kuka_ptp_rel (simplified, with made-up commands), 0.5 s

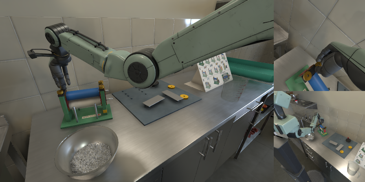R joints -12 52 58 -14 -77 23, 866 133 189, 0 1 -100, 98 -21 -1, 16, tips 17 38 148, 28 73 150, 5 74 150, -16 69 146. Torso joints 750. Base. Camera 209 378 448, 55 -71 -45, -79 -61 -2

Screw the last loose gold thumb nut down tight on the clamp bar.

PTP_REL {A1 -4.27, A2 8.67, A3 -18.04, A4 -15.92, A5 -5.19, A6 34.49}
GRIP(0.7)
SET_thumb({thumb_x 1.1, thumb_y -1.2, thumb_z 0.9})
